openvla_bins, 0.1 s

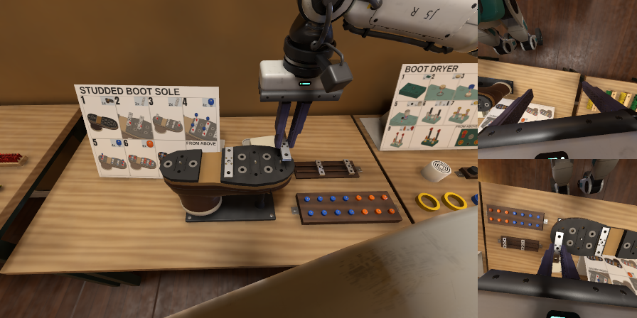R 99 -40 433, 1 61 79, -100 2 -1, 17. L -453 64 225, 0 62 79, -95 24 -19, 128. Base. Head -18 52. Camera 1305, 0 -62 -79

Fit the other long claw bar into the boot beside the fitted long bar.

115 133 124 128 128 128 0 128 128 128 128 128 128 255 128 128 128 128 128
